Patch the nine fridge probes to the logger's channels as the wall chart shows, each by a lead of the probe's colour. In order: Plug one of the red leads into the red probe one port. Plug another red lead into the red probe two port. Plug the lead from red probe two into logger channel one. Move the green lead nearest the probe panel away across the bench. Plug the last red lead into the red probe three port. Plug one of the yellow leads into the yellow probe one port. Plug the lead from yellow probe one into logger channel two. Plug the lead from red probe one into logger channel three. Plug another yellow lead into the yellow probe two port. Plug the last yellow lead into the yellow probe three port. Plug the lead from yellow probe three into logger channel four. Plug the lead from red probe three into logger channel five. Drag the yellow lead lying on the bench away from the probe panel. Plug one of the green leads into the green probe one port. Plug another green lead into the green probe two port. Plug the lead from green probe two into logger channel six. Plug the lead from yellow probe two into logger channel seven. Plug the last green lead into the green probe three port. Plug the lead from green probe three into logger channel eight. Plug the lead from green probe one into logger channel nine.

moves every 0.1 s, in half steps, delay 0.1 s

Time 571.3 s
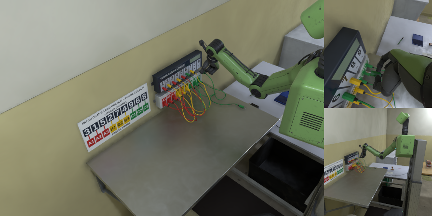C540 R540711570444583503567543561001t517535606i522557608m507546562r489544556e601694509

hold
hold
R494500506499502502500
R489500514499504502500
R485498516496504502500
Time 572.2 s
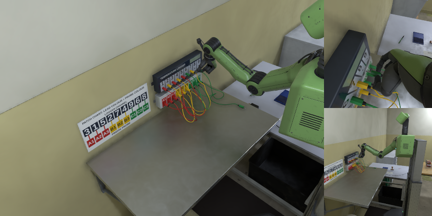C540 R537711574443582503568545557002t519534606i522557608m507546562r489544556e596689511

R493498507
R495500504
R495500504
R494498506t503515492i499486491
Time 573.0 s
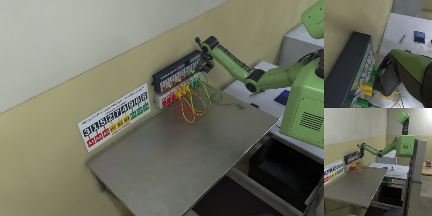C540 R535711575442582503568546556001t518535606i518557608m507546562r489544556e595687511

Rt505524484i505479485
hold
R502502501
R505502496
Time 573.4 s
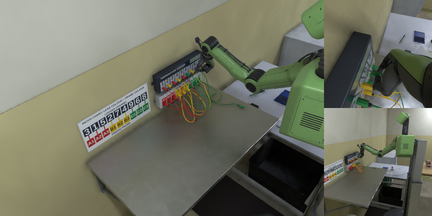C540 R535711575442582503568546557001t518535606i518557608m507546562r489544556e595687511

R506504494
R505506496500500500500t503520488i504482488
R501504498t502516491i503486491m500500499r500500499
R496502502t501511494i502490494
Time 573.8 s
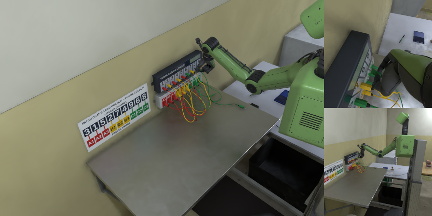C540 R536712575443582503569546557001t520535606i518557608m507546562r489544556e596689511

R494500506
R494500506m500500501
R495500504
R495498504t502514493i503487492r500499501
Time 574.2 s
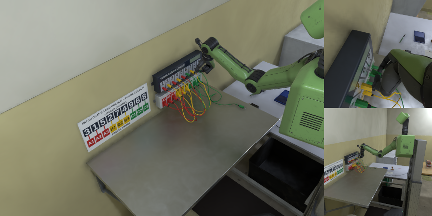C540 R535712576442582503568546556001t519535606i518558608m507546562r489544555e595688511

R497498505500500500500t502516492i503484491
Rt503518490i504482489
Rt503520488i504481487
Rt503522486i505479485
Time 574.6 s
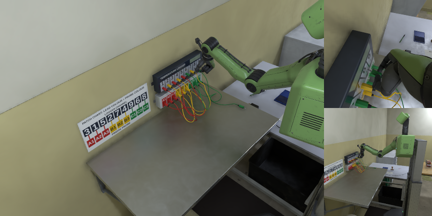C540 R535712576442582503569546556001t519535606i518557608m507546562r489543556e595688511

Rt503523485i505478484
R500500500
R503498495
R506492494
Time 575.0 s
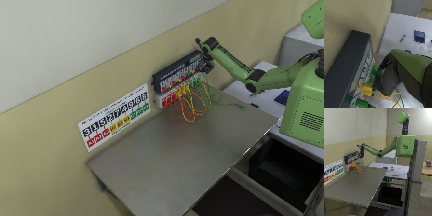C540 R535712575442582503569546556001t519536606i518557608m507546562r489543556e595688511

R505488496t502519488i504481487
R501490498t502515492i503485491m500500499r500501499
R496494502t501511495i502488494
R494498506
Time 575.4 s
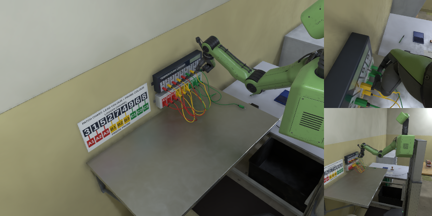C540 R536710575443582503569546556001t519535606i518557608m507546562r489544555e595688511

R494500506
R495500504
R495500504t502514493i503486491m500500501r500499501
Rt503516491i504484489
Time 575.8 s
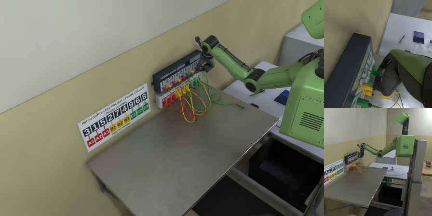C540 R535710576442582503569546556001t518535606i518558608m507546562r489544555e595687512

Rt503518490i504482488
Rt503520488i504480486
Rt503522486i505479484
Rt503523485i505478483
R500500500
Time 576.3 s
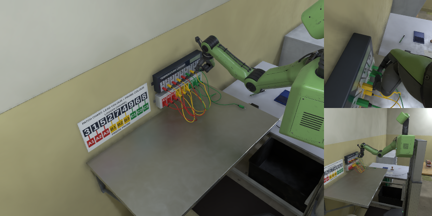C540 R535710576442582503569546556001t518536606i519557608m507546562r489543556e595687512

R503500495
R509500489501500498500
R514500485t503519489i504481487r500501500
Rt502515492i503484490m500500499r500501499
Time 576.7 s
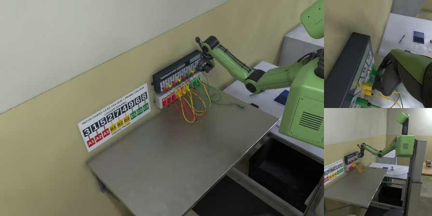C540 R536710574443582503569546557001t518536606i519557608m507546562r489543556e596689511

R503500495t501510495i502488493
hold
hold
hold
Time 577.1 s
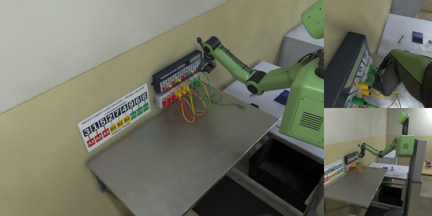C540 R537710573443582504569545557001t518535606i518557608m507546561r489544555e597689511

hold
R498500503501494498500
R494502506502490497500
R493502507504488498500m500499501r500499501
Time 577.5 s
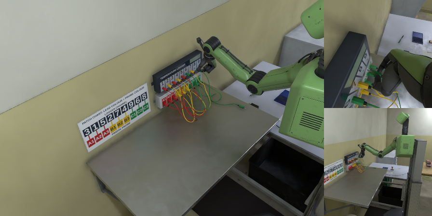C540 R537711574444582502568545559001t518535606i518557608m507546561r489544555e596689511

R493502507504488498500
R494502506503492499500
R494500506
R494500506
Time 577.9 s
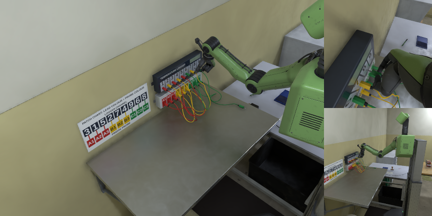C540 R535711575444583500564543564001t518535606i518557608m507545562r489543556e596688511

R494500506
R494498506t502512494i503487492
R494498506500500500500t503515492i503485490
Rt503517491i504483489
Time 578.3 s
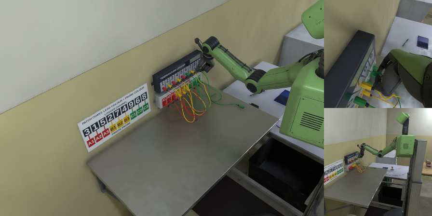C540 R535711576444583500564543564001t517535606i518557608m507545562r489543556e595688511

Rt503519489i504481487
Rt504521487i505479485
Rt504523485i505478483
hold
R497500501
